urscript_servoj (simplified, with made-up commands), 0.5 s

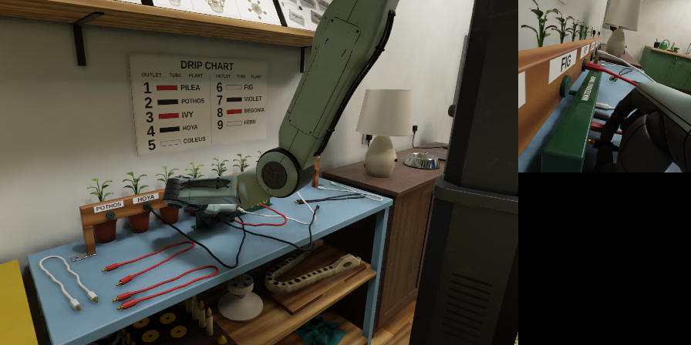R joints -4 16 61 -56 -87 134, 582 -168 801, 29 -38 -88, -42 -87 24, 0, tips 21 41 129, 25 66 131, 8 54 76, -14 52 68. Torso joints 744. Base. Camera -109 573 1263, 56 -78 -28, -81 -59 1
servoj([-0.0698, 0.2787, 1.0617, -0.9785, -1.5210, 2.3383])
rq_move(255)
set_thumb([0.021, 0.041, 0.129])
set_index([0.025, 0.066, 0.131])
set_middle([0.008, 0.054, 0.076])
set_ring([-0.014, 0.052, 0.068])
set_torso([0.744])
set_base([0.000, 0.000, 0.0000])

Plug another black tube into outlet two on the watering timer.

servoj([-0.0662, 0.3049, 1.0421, -0.9779, -1.5182, 2.3342])
set_thumb([0.025, 0.061, 0.119])
set_index([0.028, 0.047, 0.119])
set_middle([0.008, 0.054, 0.075])
set_base([0.000, 0.000, 0.0005])
